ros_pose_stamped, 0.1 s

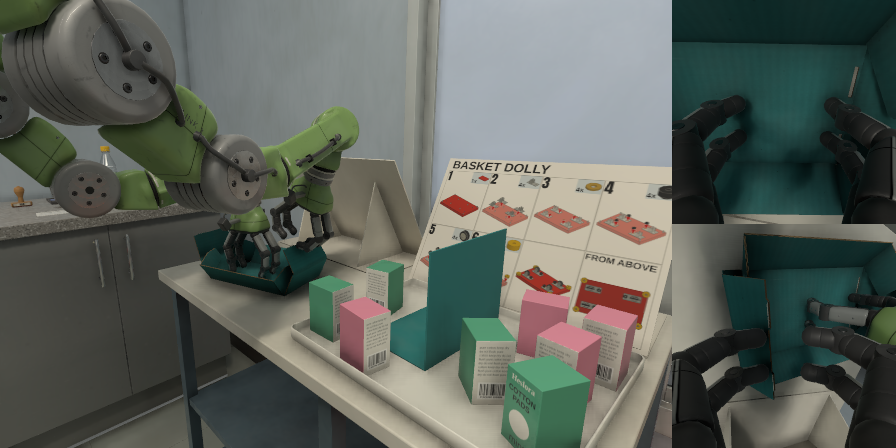R 525 56 97, -12 38 -92, -28 87 39, 28, tips 18 -21 130, 18 22 131, -18 23 131, -18 -22 130. L 488 179 16, 1 0 -100, -29 96 0, 71, tips 19 44 147, 18 -43 146, -18 -45 147, -18 45 147. Base. Camera 51 -587 320, 66 72 -23, 73 -68 -1
right_pose: {position: {x: 0.5251, y: 0.0556, z: 0.0966}, orientation: {x: 0.152, y: -0.968, z: -0.199, w: 0.030}}
right_gripper: {position: 0.0278}
right_thumb: {thumb_x: 0.0183, thumb_y: -0.0214, thumb_z: 0.1301}
right_index: {index_x: 0.0184, index_y: 0.0224, index_z: 0.1306}
right_middle: {middle_x: -0.0184, middle_y: 0.0225, middle_z: 0.1306}
right_ring: {ring_x: -0.0184, ring_y: -0.0219, ring_z: 0.1305}
left_pose: {position: {x: 0.4881, y: 0.1792, z: 0.0165}, orientation: {x: -0.149, y: 0.989, z: 0.000, w: 0.004}}
left_gripper: {position: 0.0708}
left_thumb: {thumb_x: 0.0186, thumb_y: 0.0438, thumb_z: 0.1468}
left_index: {index_x: 0.0184, index_y: -0.0430, index_z: 0.1463}
left_middle: {middle_x: -0.0184, middle_y: -0.0451, middle_z: 0.1466}
left_ring: {ring_x: -0.0184, ring_y: 0.0451, ring_z: 0.1465}
base: {forward: 0.0000, left: 0.0000, turn_left: 0.000}

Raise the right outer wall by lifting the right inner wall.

right_pose: {position: {x: 0.5187, y: 0.0772, z: 0.0924}, orientation: {x: 0.151, y: -0.964, z: -0.216, w: 0.036}}
right_gripper: {position: 0.0282}
right_thumb: {thumb_x: 0.0183, thumb_y: -0.0214, thumb_z: 0.1303}
right_index: {index_x: 0.0184, index_y: 0.0227, index_z: 0.1307}
right_middle: {middle_x: -0.0184, middle_y: 0.0228, middle_z: 0.1307}
right_ring: {ring_x: -0.0184, ring_y: -0.0228, ring_z: 0.1308}
left_pose: {position: {x: 0.4862, y: 0.1787, z: 0.0090}, orientation: {x: -0.149, y: 0.989, z: -0.001, w: 0.000}}
left_gripper: {position: 0.0768}
left_thumb: {thumb_x: 0.0186, thumb_y: 0.0447, thumb_z: 0.1468}
left_index: {index_x: 0.0184, index_y: -0.0495, index_z: 0.1473}
left_middle: {middle_x: -0.0184, middle_y: -0.0430, middle_z: 0.1466}
left_ring: {ring_x: -0.0184, ring_y: 0.0391, ring_z: 0.1469}
base: {forward: 0.0000, left: -0.0002, turn_left: 0.000}
